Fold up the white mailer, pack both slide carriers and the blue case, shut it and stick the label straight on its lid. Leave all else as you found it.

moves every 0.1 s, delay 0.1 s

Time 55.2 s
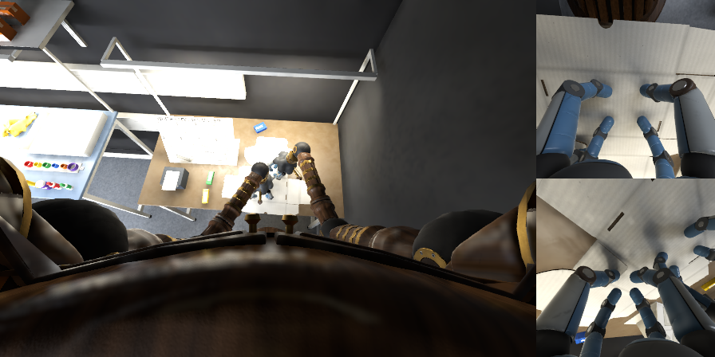C570 R509763362460592503409460506033t500472680i524500679m500524679r475500679e556673261 L488775334499600500428499430074t500548678i545500677m500454677r454500677e440675247 E502569

R519458493t500503499
R523476480
R524494467500500502500t500502499 Lt500501501
R523506459
R522510456499500502500
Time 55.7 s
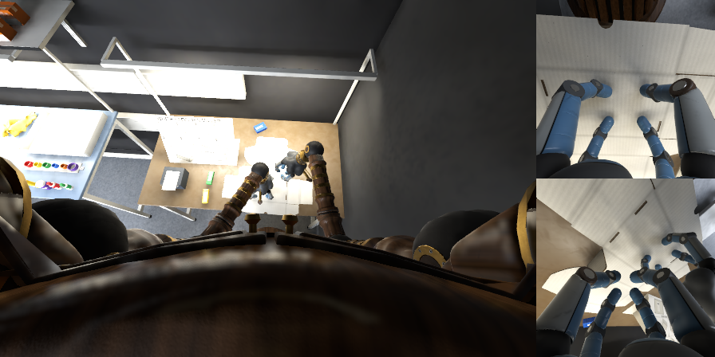C570 R520753350459591504409458507030t500475679i524500679m500524679r475500679e559675245 L488775334499600500428499430074t500547678i545500677m500454677r454500677e440675247 E502569

R521512456499500502500
R521513457500500502500
R520513457500499502500
R521513456
R520513457500500502500
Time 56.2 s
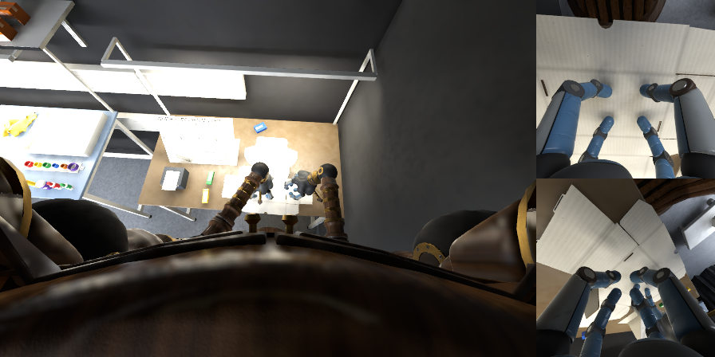C570 R532759327456590504411456506030t500475679i524500679m500524679r475500679e560673223 L488775334499600500428499430074t500548678i545500677m500454677r454500677e440675247 E502569

R520513457
R518515460500500501500
R515518465500500501500
R508523479
R499525493
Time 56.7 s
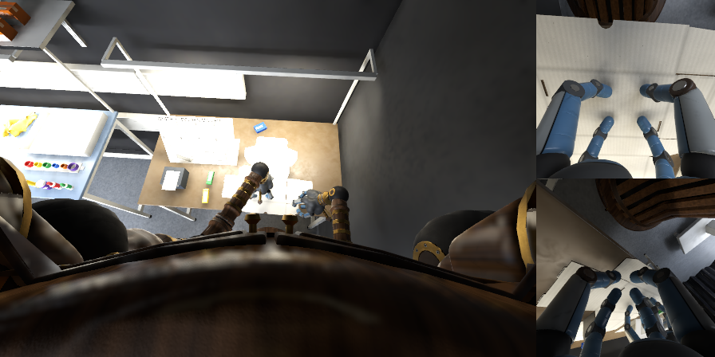C569 R541769308453588504412453506030t500475679i524500679m500524679r475500679e560669210 L488775335499600500428499430074t500547678i545500677m500454677r454500677e440675248 E502569

R490516500
R484505502
R487500501
R493499500
R495497500 Lt500500501i502500501r499500501
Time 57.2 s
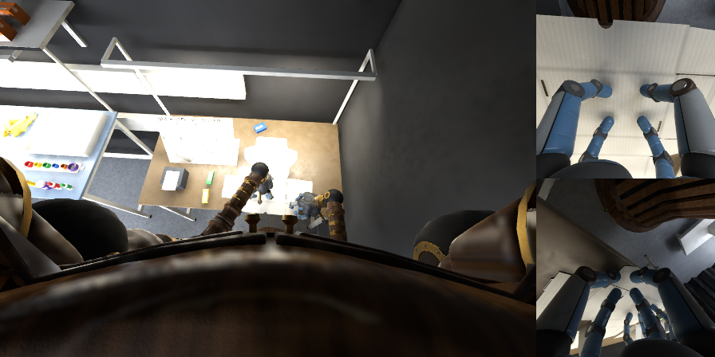C570 R537772308454589504411454506031t500474679i524500679m500524679r475500679e560670211 L487775335499600500428499430074t500548678i545500677m500454677r454500677e440675248 E502569

R495492500
R495485500500500503500t500503499
R494481500500500505500t500505498
R490479500500500509500t500507497
R487480501501500512500t500508497
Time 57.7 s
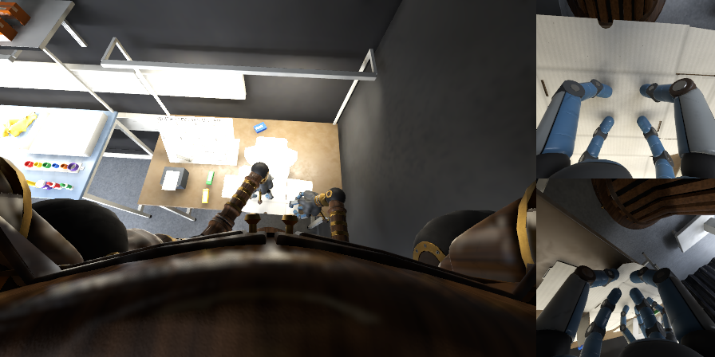C570 R535764308449586504414449507035t500470681i524500679m500524679r475500679e560669208 L487775335499600500428499430074t500548678i545500677m500454677r454500677e440675248 E502569

R482482501501499513500t500510496
R477486502501499513500t500509496 Lr498500501
R473492502501500512500t500505498
R474496502501500509500t500498502 Lt500501501
R474500502t500494504
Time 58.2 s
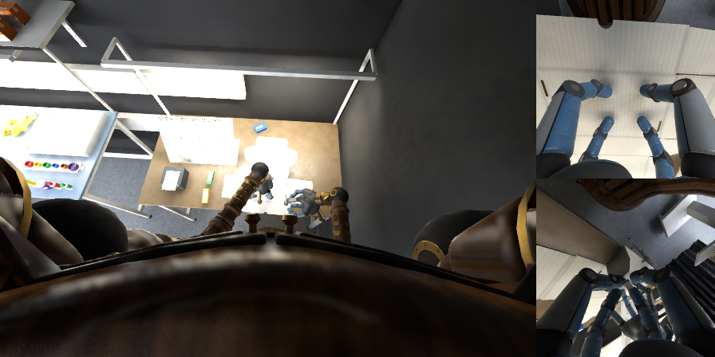C570 R525757309434575505425434505020t500485674i524500679m500524679r475500679e560669209 L488775335499600500428499430074t500547678i545500677m500454677r454500677e440675248 E502569

R474504502500500500500t500492505 Lm500498502
R473509502499500495500t500489506
R473513502499500491500t500487507
R474518502499500488500t500484508 Li503500501
R474520503499500486500t500491503
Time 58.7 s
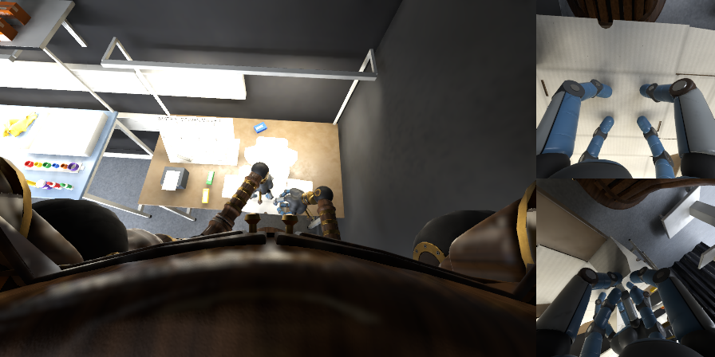C570 R511762310442582504418442506031t500474680i524500679m500524679r475500679e560669210 L488775335499600500428500430074t500547678i545500677m500454677r454500677e440675248 E502569

R478523503499500485500t500495501
R482524502499500485500t500498500
R489515501500501491500
R495502499500500497500t500498501
R500482498500500500500
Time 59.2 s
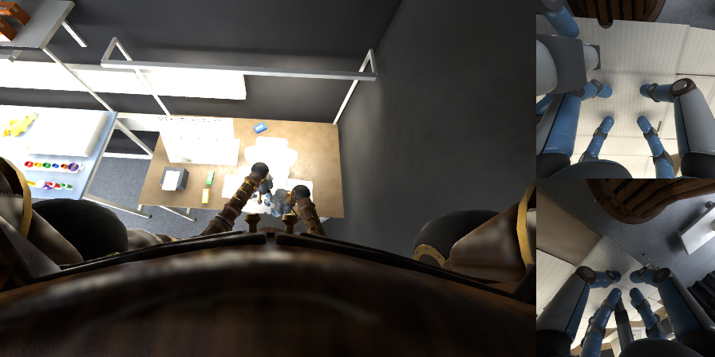C570 R505770311460592503409460507031t500474679i524500679m500524679r475500679e559671215 L488775335499600500428500430074t500548678i545500677m500454677r454500677e441675248 E502569

R504460499t500497501
R513450499t500500501 Lm500498501
R518453498t500503499e499495485 Li502500501
R514471499t500504499 Lm500499501
hold
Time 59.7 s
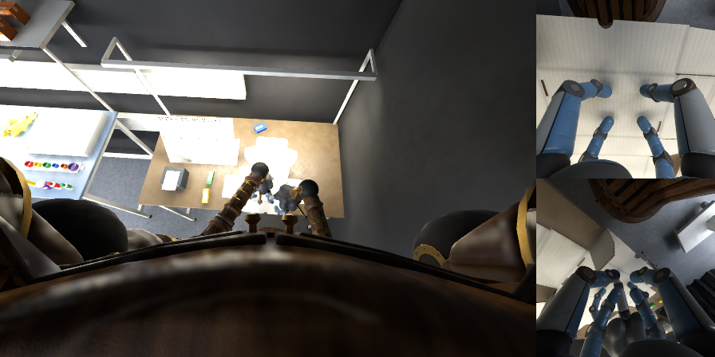C570 R511749310460592504409460507031t500474680i524500679m500524679r475500679e560668207 L488775335499600500428500430074t500547678i545500677m500454677r454500677e441675248 E502569

R501499500 Lt500500501r499500501
R500500500
hold
hold
hold
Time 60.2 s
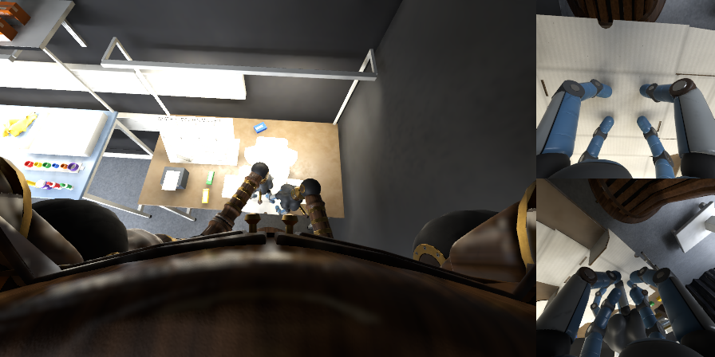C570 R511749310460591503409459507030t500475679i524500679m500524679r475500679e560669207 L488775335499600500428500430074t500547678i545500677m500454677r454500677e441675248 E502569

R515505508t500498500i503500500m500503500r498500500 Lt500501501r498500501
R531510515500500499500
R537511518t500495500i505500500m500505500r495500500
R537512517t500498500i502500500m500502500r498500500
R536511517500500499500t500495500i505500500m500505500r494500500
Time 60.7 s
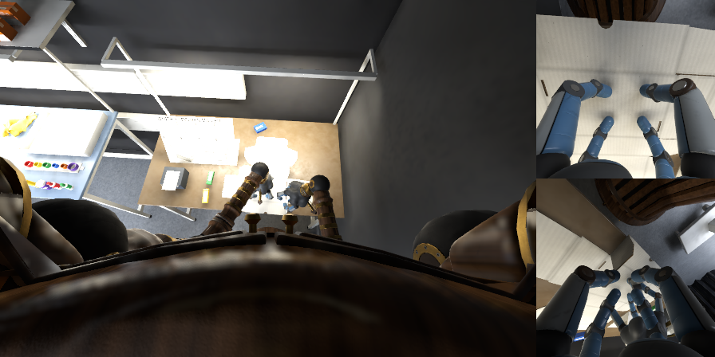C570 R525754317460592503409460507038t500471679i528500679m500528679r472500679e560670213 L488775335499600500428499430074t500547678i545500677m500454677r454500677e440675247 E502569

R536511517t500498500i502500500m500502500r498500500
R536511518500500498500t500494500i506500500m500506500r494500500
R536512517t500498500i502500500m500502500r498500500
R536512517t500495500i506500500m500506500r494500500
R536512517t500498500i503500500m500502500r498500500 Lt500500501
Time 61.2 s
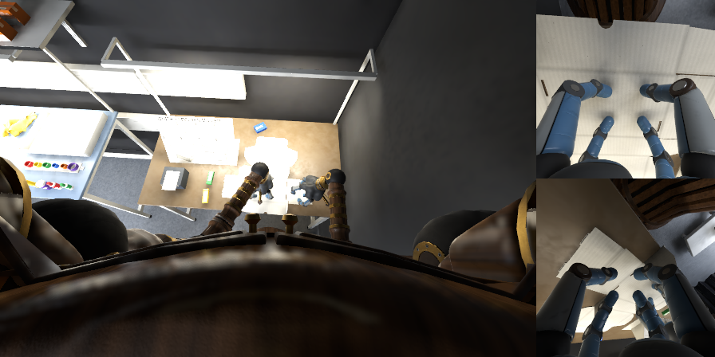C570 R545760327461592503408461506048t500466679i533500679m500534679r466500679e560673224 L488775335499600500428500430074t500548678i545500677m500454677r454500677e440675247 E502569

R534513516500500498500t500494500i506500500m500506500r494500500
R530516515
R517522509
R503525504
R491516500
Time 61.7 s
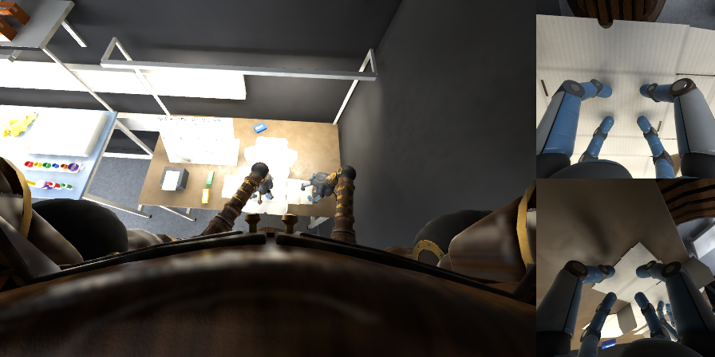C570 R557771333462592502408462506060t500460679i539500679m500539679r461500679e561674235 L488775334499600500428499430074t500548678i545500677m500454677r454500677e440675247 E502569

R486504501
R489500499
R493500499 Lt500501501
R496498499500500505500
R499495499501500509500
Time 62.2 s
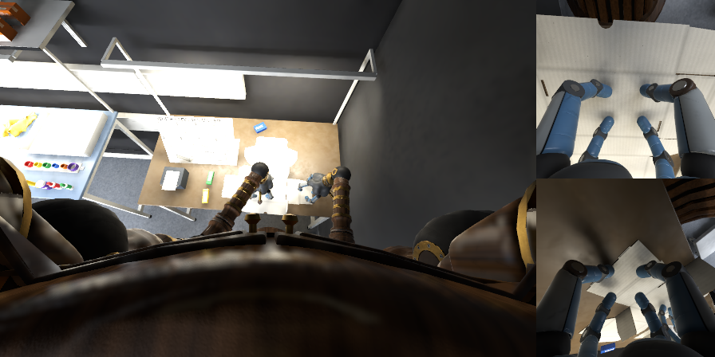C570 R554771334461592503408461506062t500458680i539500679m500539679r461500679e561674235 L488775335499600500428499430074t500548678i545500677m500454677r454500677e440675248 E502569

R501492499501500513500t500503499
R501489499501500515500t500505499 Lt500500501
R499485499501500514500t500506498 Lr499500501
R496482500501500512500t500508498
R489480500t500509497
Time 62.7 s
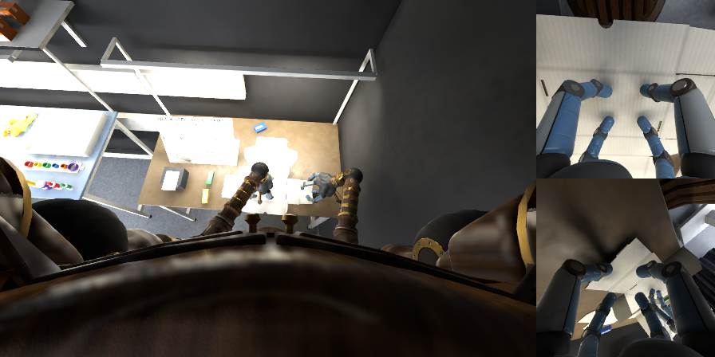C570 R555764333442582505419442506066t500454681i539500679m500539679r461500679e561675237 L487775334499600500428499430074t500548678i545500677m500454677r454500677e440675247 E502569

R482480501t500511497
R474482501500499498500t500512496
R468486501499499494500t500512496 Lr498500501
R464491502499499495500
R467494502500500497500 Lt500501501
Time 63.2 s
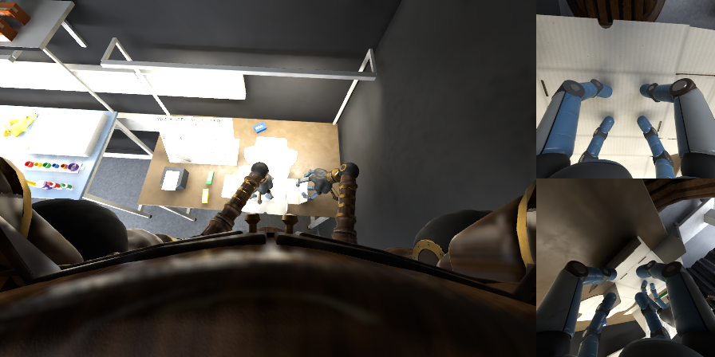C570 R544755334449586503414449506052t500468675i539500679m500539679r461500679e560674232 L488775335499600500428499430074t500547678i545500677m500454677r454500677e440675248 E502569

R480489501500500499500t500498502 Lm500498502
R494482499500500500500t500495503 Li503500502
R500486499t500494503
Lr497500501
Rt500497500
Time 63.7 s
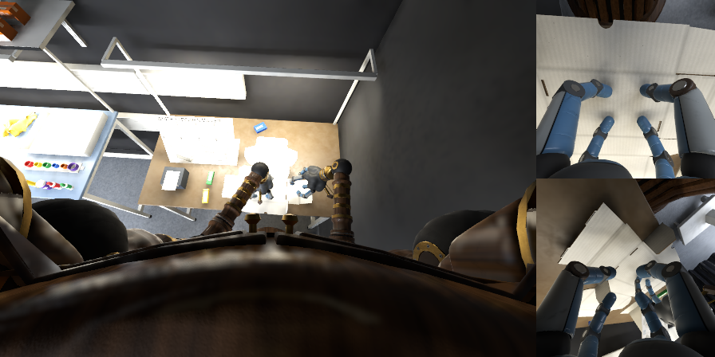C570 R539750334450587504413450506058t500462679i539500679m500539679r461500679e561674230 L488775335500600500428500430074t500548678i545500677m500454677r454500677e440675247 E502569

hold
R497500500500501499500t500498500i502500500m500502500r498500500 L497509497t500499501i501500501m500500501r500500501
R489502500498506496500 L495492499501502499500t500496500i496500500m500504500r504500500
R481504500496511493500t500497500i503500500m500503500r497500500 L492475502502504498500t500493499i493500499m500508499r508500499
R476505500496514492500 L488472508504507496500t500491498i488500497m500513497r512500497
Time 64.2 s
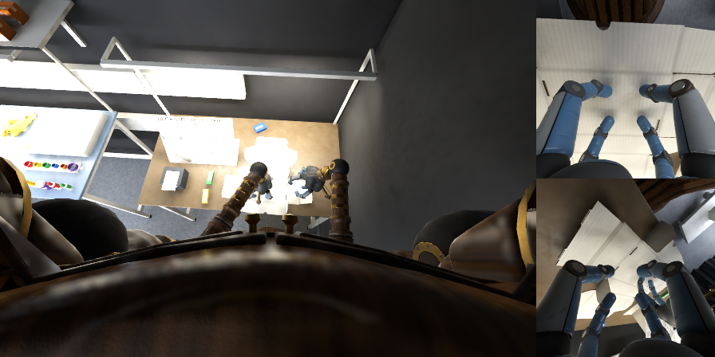C570 R535751334455589505412455515063t500459679i541500679m500541679r459500679e560674227 L486770334501600501426501433067t500544678i542500677m500457677r458500677e439675243 E502569

R476505500497514491500t500497500i502500500m500502500r498500500 L483485510504510494500t500495499i493500498m500508498r507500498
R477505500496514491500i502500500m500502500r498500500 L481494512504512494500t500503502i504500502m500496502r496500502
R477506501496514491500t500498500i503500500m500503500r497500500 L480497514505512494500t500503502i505500503m500495503r495500503
R477506502496514491500 L481498515505512494500t500501501i502500502m500498502r498500502
R477506502496514491500t500498500i503500500m500503500r497500500 L481498515505512494500t500496498i494500498m500506498r506500498
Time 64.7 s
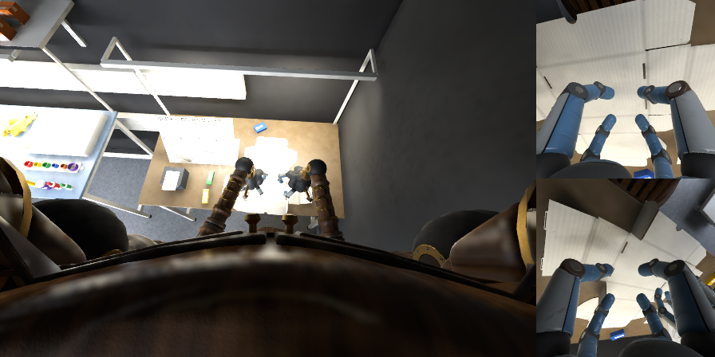C570 R524754335473596507414473542070t500455679i545500679m500545679r455500679e560674228 L477766342513599507414515451063t500542679i540500678m500460678r460500678e437675240 E502569

R477506501496514491500t500498500 L481498514505512494500t500496501i498500501m500502501r502500501
R477506500496514492500t500497500i502500500m500502500r498500500 L482498513505512494500t500499500i498500500m500502500r502500500
R477506501495514492500i502500500m500502500r498500500 L482498513505511494500t500501501i502500501m500498501r498500501
R477508501495514491500t500497500i503500500m500502500r498500500 L481497514505511494500t500496500i496500500m500504500r504500500
R478512502496513491500m500502500r498500500 L481498515504512494500t500496501m500503501r503500501
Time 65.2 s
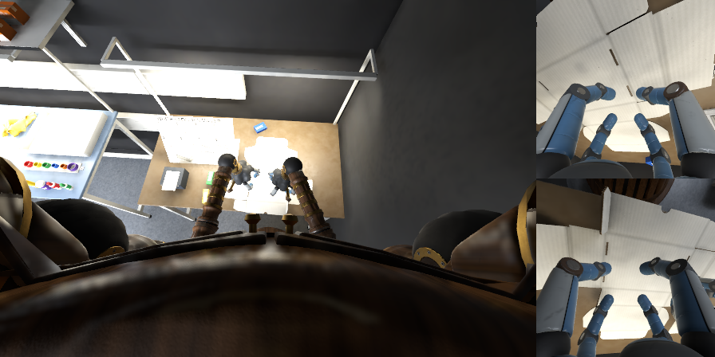C570 R512758336491600504425491566077t500452679i548500679m500548679r452500679e557675238 L467764350527596512408529473056t500538679i537500678m500463678r463500678e436675241 E502569

R480519501496512492500 L482498515504512495500t500496501m500504501r504500501
R486529501497509495500 L482498514505512495500t500495500i496500500m500504500r504500500
R494535500499504498500 L482498513505512494500t500494500i496500501m500505500r505500500
R499529498500501500500 L482497514505511494500t500494500i496500501m500505500r505500500
R500519498 L482497513504511494500t500494500i495500500m500505500r505500500
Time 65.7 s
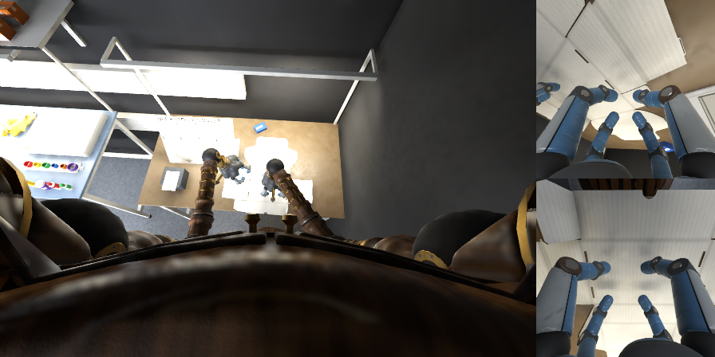C570 R506773336501600500435501576079t500450679i549500679m500549679r451500679e555674249 L458763358540591512409540497041t500530679i531500679m500470679r469500679e437675248 E502569

R501513498 L482497514504512494500t500495500i494500500m500506500r506500500
R501512498 L484498513504511495500t500497498i495500498m500505498r505500498
R502513498m500502500 L490499509503507497500t500493497i490500496m500509496r509500496
Rm500502501 Lt500499500i498500500m500501500r501500500
Rm500501501 L500500501500500501500t500501501
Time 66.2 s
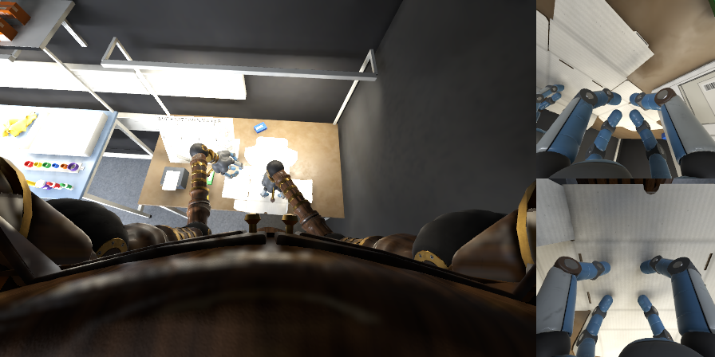C570 R506775337500600500435500576078t500450678i550499678m500548678r451499678e555674251 L451763364549587511413547514024t500522677i522500677m500478677r478500677e438674258 E502569

Rt500503499i495501499m500496499r505501499 Li503500502
Rt500507498i490501498m500490498r510501498 L501501500
Rt500510497i486501496m500486496r514501496 L502510499
Ri488501497r513500497 L503519499
Rt500508499i494500499m500494499r507500499 L503524500
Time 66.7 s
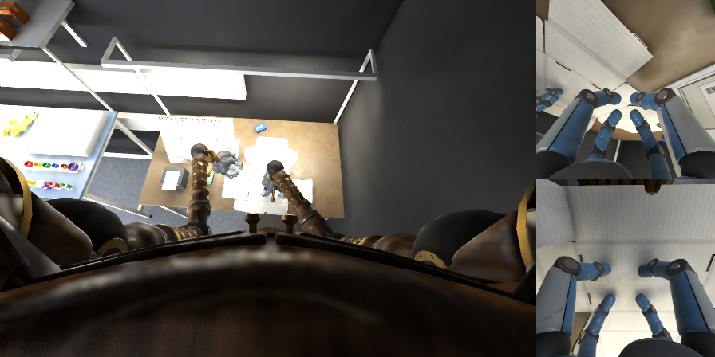C570 R506776336502600498435502576063t500454676i538500675m500537674r463500675e555674252 L452767364548587510413547514029t500524678i524500679m500476679r476500679e438674260 E502569

Rt500505501i501500501m500502502r499500501 L504522500
Rt500503501i504500502m500506503r494500502 L510513498
Rt500501501i506500502m500508503r492500502 L515503498
Ri508500503m500510504r492500503 L512500498t500502501
Rt500500502i508500503m500511504r492500503 L506499498
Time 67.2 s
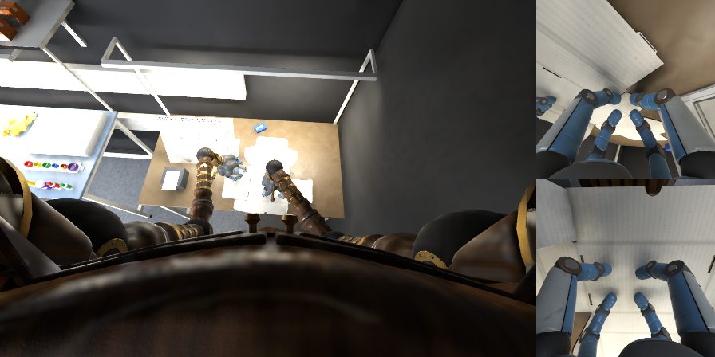C570 R506776337502600498435503576064t500453677i538500675m500536674r461500675e555674252 L456773364547587511412546514030t500525678i524500679m500476679r476500679e438674261 E502569

Rt500499502i508500503r492500503 L504496499t500501501
R500510499i508501503m500510504 L503491499
Rm500510503r492500502 L504485499500500497500t500498500
Rt500499501i507501502 L505480499500501495500t500497499
L508478499499502492500t500495498
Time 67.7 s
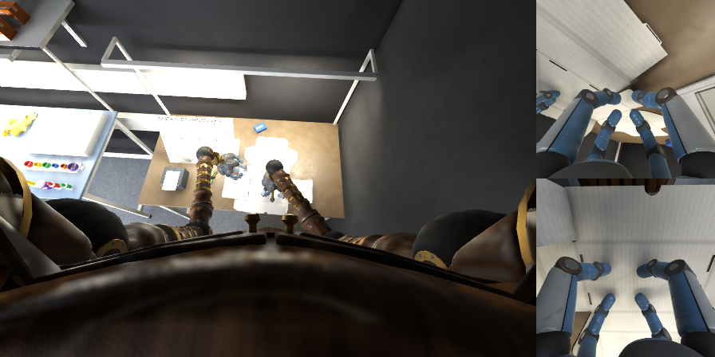C570 R506775337502600498435503576068t500452678i541499676m500540675r458499676e555674252 L457767364550586511414548514034t500529681i524500679m500476679r476500679e438674259 E502569

Ri507501502m500509503 L512479499498502489500t500494497
Rr494501502 L517482499497502488500t500492497
L521486498495502488500t500492497
L525492497493502489500t500495499
L526496497493501491500
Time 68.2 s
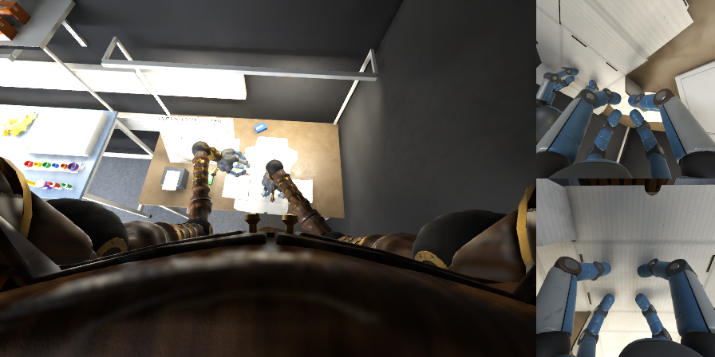C570 R506775337502600499435502576069t500452678i542500676m500541676r457499676e555674252 L465757364565576504424564512021t500517675i524500679m500476679r476500679e438673264 E502569

L527500497494500496500t500506503
L527504497495500501500t500509505
L528509497495500506500t500512506
L528514497495500509500t500514507
L526519496498500512500t500517508
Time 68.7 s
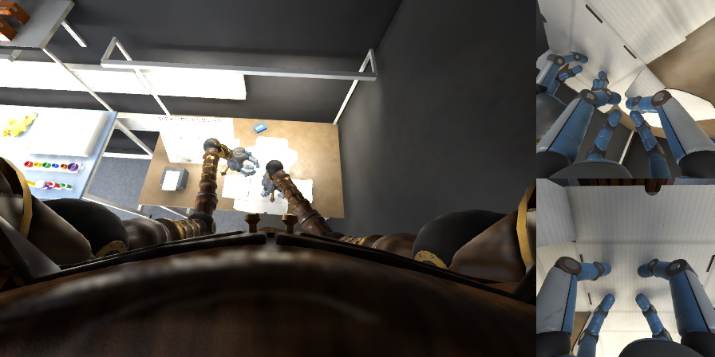C570 R506775337501600499435502576069t500452677i542500676m500541676r457500676e554674252 L479760363562579496421562506026t500521677i524500679m500476679r476500679e441673267 E502569

L525521497500500514500t500511504
L522523498501500515500t500505502
L518524498502500515500t500502501
L511515498502500509500t500499500
L505502498501500503500t500502501
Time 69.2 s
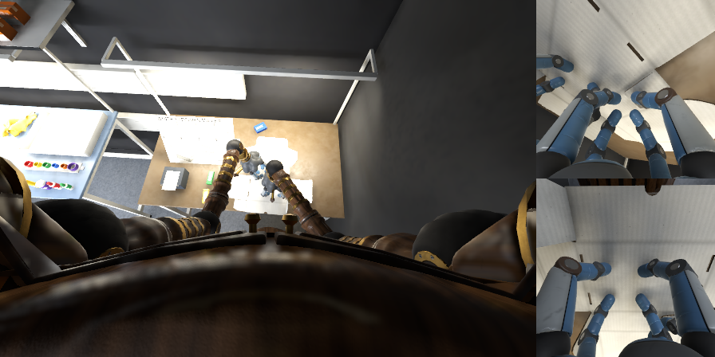C570 R506775337502600499435502576069t500452677i542500676m500541676r457500676e554674252 L488770363541591497409541507030t500525679i524500679m500476679r476500679e444673267 E502569

L500482499
L495461499t500502501
L485451497
L476457492t500497499
L469479479499500498500
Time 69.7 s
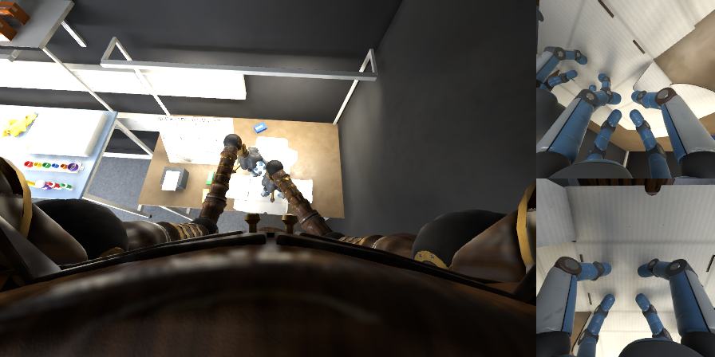C570 R506775337501600499435502576069t500452677i542500676m500541676r457500676e554674252 L483753361540592498409540507032t500528680i524500679m500476679r476500679e441674260 E502569

L467501465
L467512458499500497500t500499499
L468514457t500499499
L468514457499500498500
L469514457499501498500e486497463
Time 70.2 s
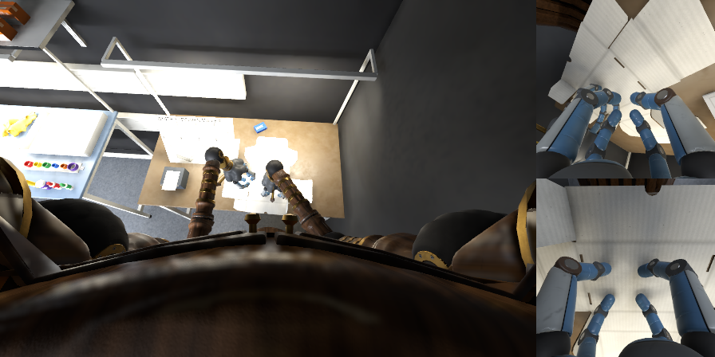C570 R506775337501600499435502576069t500452677i542500676m500541676r457500676e555674252 L466757339544590497410544506030t500525679i524500679m500476679r476500679e435674239 E502569

L469515458500501498500
L469515458500500498500
L469516459
L474518463499500499500
L485524477
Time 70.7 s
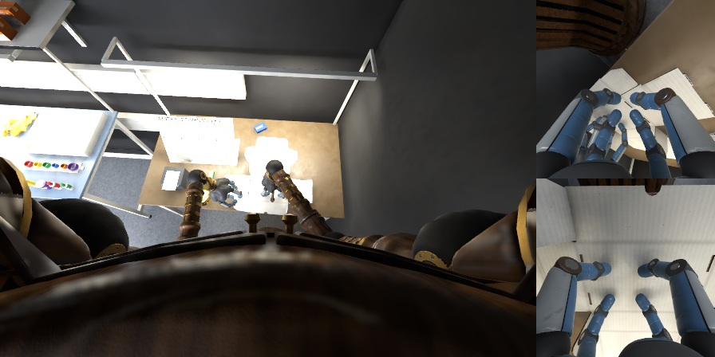C570 R506775337502600499435502576069t500452677i542500676m500541676r457500676e555674252 L450766317546589497412547506030t500525679i524500679m500476679r476500679e430672221 E502569

L498527490
L510518498500500500500
L516506499
L513500498
L506498499t500502501
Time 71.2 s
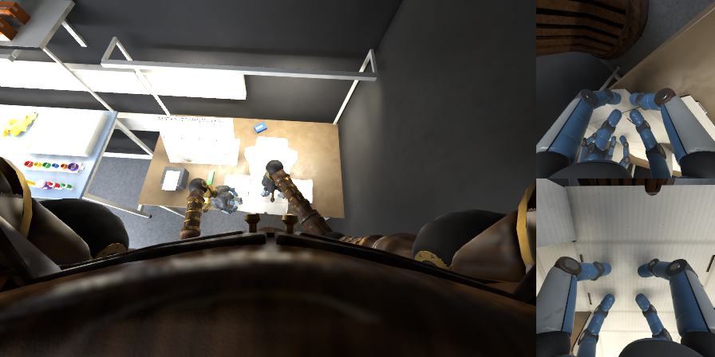C570 R506775337502600499435502576069t500452677i542500676m500541676r457500676e555674252 L452773314546588497412547506030t500525678i524500679m500476679r476500679e430672221 E502569

L504496499t500500501
L503492499
L504486499499500497500
L505481499499500495500t500496498
L508479499499500492500
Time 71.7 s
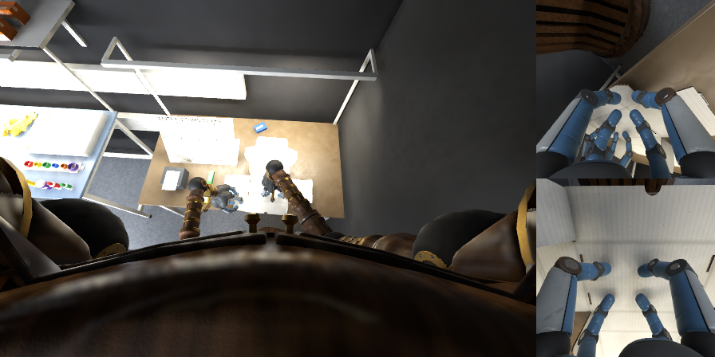C570 R506775337502600499435502576069t500452677i542500676m500541676r457500676e555674252 L454767314549587497413549506034t500529681i524500679m500476679r476500679e430671219 E502569

L512479499499500489500t500493497
L517482498499500487500
L521486498499501487500t500492497
L525492498499501489500
L526496498499500491500
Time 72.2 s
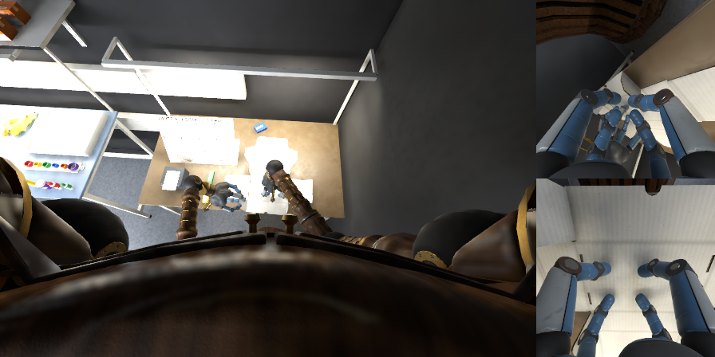C570 R506775337502600499435502576070t500452677i542500676m500541676r456500676e555674252 L462757314564577496424564506021t500517675i524500679m500476679r476500679e430671219 E502569

L526500498t500506504
L527504498500500500500t500509505
L528509498500500505500t500512506
L528513497501500509500t500515507
L526519497501500512500t500517508
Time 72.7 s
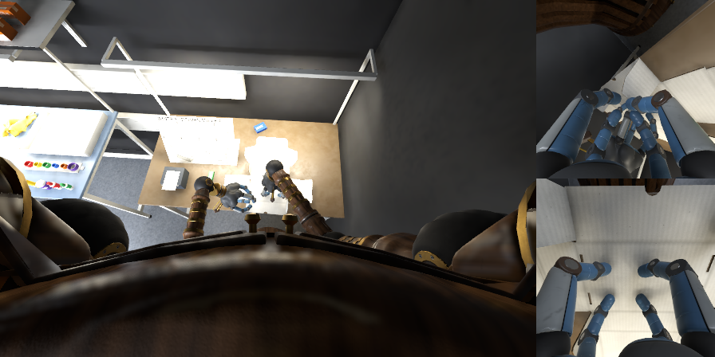C570 R506775337502600499435502576070t500452677i543500676m500541676r456500676e555674252 L476760313561579496421562506028t500523678i524500679m500476679r476500679e430671218 E502569

L525521498501500514500t500509504
L522523499502499515500
L518524499502500514500t500502501
L511515499501500509500t500499499
L505503499t500502500
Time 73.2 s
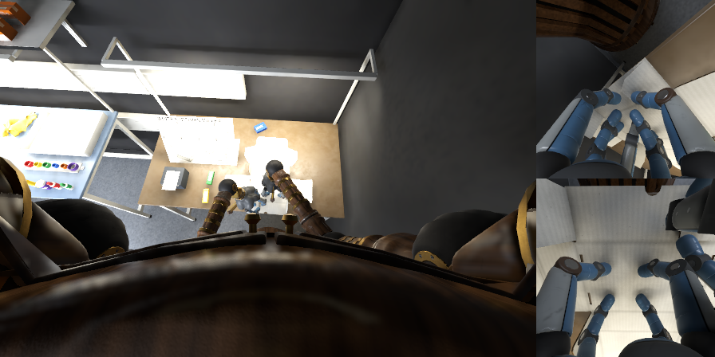C570 R506775337502600499435502576070t500452677i543500676m500541676r456500676e555674252 L485770313541591497409541506030t500525679i524500679m500476679r476500679e431671220 E502569

L500482498500500500500
L496460499t500502501
L487450501
L481454501t500497499
L485472501t500497499
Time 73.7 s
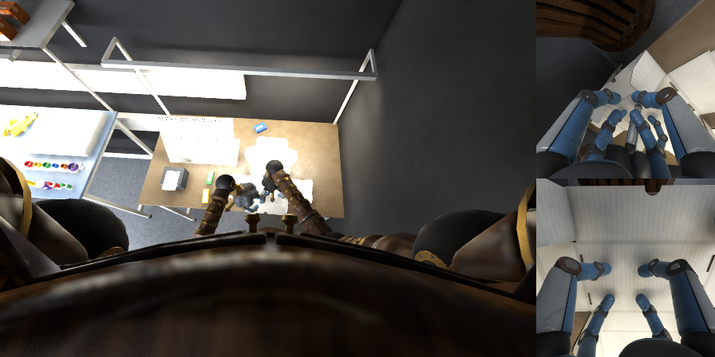C570 R506775337501600499435502576070t500452677i543500676m500541676r456500676e554674252 L480752312540592498409540506033t500528680i524500679m500476679r476500679e429670214 E502569

L495490501t500497499
hold
hold
hold
hold
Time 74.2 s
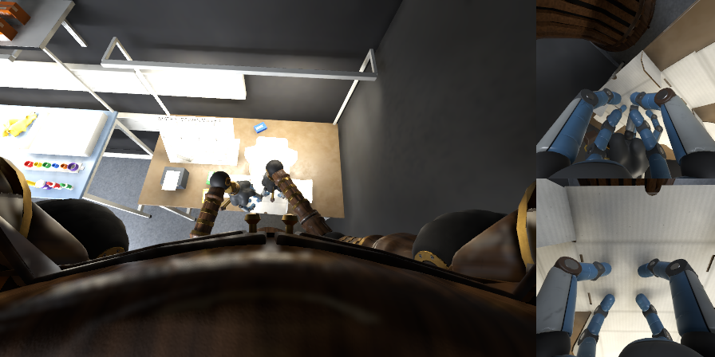C570 R506775337501600499435502576070t500452677i543500676m500541676r456500676e554674252 L479749312541591497409541506030t500525679i524500679m500476679r476500679e429670214 E502569

hold
L501500501
hold
hold
hold
L492500496503493502500
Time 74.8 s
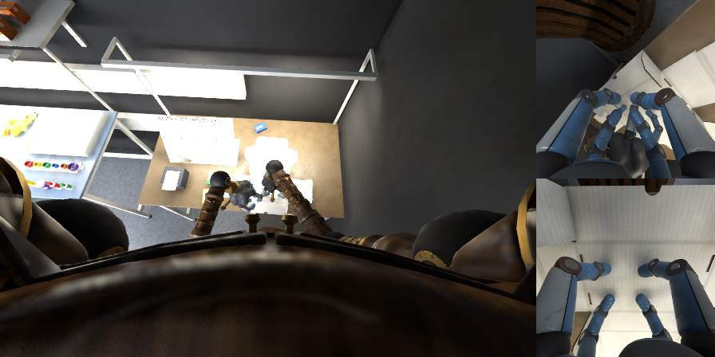C570 R506775337502600499435502576070t500452677i543500676m500541676r456500676e555674252 L479749313541591497409541506030t500525679i524500679m500476679r476500679e429670214 E502569

L485501492505486503500
L483500490506483503500
L484499492507482503500
L488499494507483504500
L492499497507483504500
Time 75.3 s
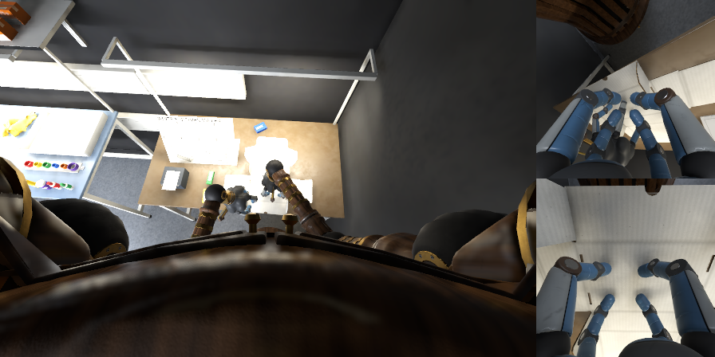C570 R506775337502600499435502576070t500452677i543500676m500541676r456500676e555674253 L471749310533593518408536483030t500525679i524500679m500476679r476500679e429663197 E502569

L496498499507483504500
L498499499506483503500e518488476
L498503498506482503500
L498508498507482504500
L497513497507483504500
